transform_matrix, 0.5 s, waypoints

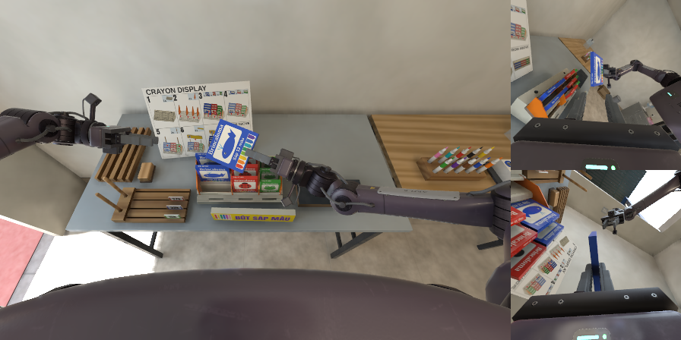R 482 15 304, 40 91 8, -54 17 82, 12. L 498 286 338, 0 -98 -20, -72 -14 68, 35. Base. Head 0 57. Camera 126 1 774, 54 0 -84, 0 -100 0
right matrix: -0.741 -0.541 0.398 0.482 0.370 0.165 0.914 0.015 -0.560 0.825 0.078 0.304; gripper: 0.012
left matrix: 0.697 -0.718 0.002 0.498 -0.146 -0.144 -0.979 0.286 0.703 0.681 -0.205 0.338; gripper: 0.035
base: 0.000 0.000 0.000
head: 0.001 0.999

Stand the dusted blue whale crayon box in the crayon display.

right matrix: -0.698 -0.716 0.003 0.501 0.142 -0.134 0.981 0.123 -0.702 0.685 0.195 0.306; gripper: 0.000
left matrix: 0.697 -0.717 0.003 0.498 -0.146 -0.145 -0.979 0.286 0.702 0.682 -0.206 0.337
